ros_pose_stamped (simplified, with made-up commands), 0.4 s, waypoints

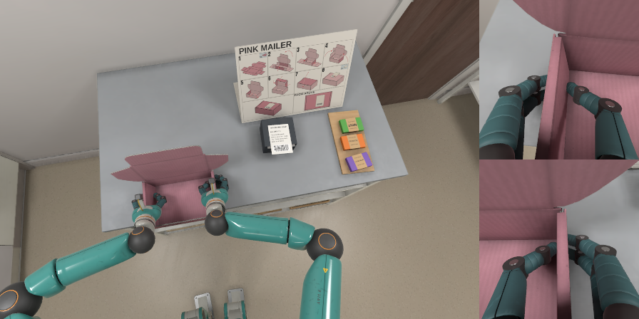R 586 -111 888, 71 0 -71, 2 -100 2, 3, tips 0 -8 142, 12 13 145, -12 12 145. L 567 117 891, 67 6 -74, 5 -100 -4, 17, tips 0 18 144, 12 -16 145, -12 -16 145. Base. Camera 341 -154 1852, 30 -7 -95, -18 -98 1
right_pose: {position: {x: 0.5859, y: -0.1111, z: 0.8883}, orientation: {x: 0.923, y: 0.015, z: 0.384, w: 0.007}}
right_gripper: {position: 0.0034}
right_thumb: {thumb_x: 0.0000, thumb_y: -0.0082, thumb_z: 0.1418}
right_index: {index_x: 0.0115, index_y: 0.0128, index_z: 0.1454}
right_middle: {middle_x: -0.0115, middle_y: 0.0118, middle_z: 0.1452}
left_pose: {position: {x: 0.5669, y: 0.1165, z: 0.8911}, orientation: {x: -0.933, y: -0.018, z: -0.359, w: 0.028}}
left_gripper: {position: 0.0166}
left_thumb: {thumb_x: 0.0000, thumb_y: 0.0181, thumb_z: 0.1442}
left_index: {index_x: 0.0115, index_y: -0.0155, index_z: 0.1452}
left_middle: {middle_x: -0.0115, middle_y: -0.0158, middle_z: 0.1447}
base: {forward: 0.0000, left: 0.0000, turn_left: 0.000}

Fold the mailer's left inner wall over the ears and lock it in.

right_pose: {position: {x: 0.5851, y: -0.1104, z: 0.8785}, orientation: {x: 0.920, y: 0.023, z: 0.392, w: -0.002}}
right_gripper: {position: 0.0000}
right_thumb: {thumb_x: 0.0000, thumb_y: 0.0098, thumb_z: 0.1309}
right_index: {index_x: 0.0115, index_y: -0.0057, index_z: 0.1369}
right_middle: {middle_x: -0.0115, middle_y: -0.0065, middle_z: 0.1366}
left_pose: {position: {x: 0.5748, y: 0.1219, z: 0.8913}, orientation: {x: -0.929, y: -0.020, z: -0.370, w: 0.012}}
left_gripper: {position: 0.0000}
left_thumb: {thumb_x: 0.0000, thumb_y: -0.0036, thumb_z: 0.1346}
left_index: {index_x: 0.0115, index_y: 0.0003, index_z: 0.1394}
left_middle: {middle_x: -0.0115, middle_y: -0.0003, middle_z: 0.1400}
base: {forward: -0.0001, left: 0.0001, turn_left: 0.000}
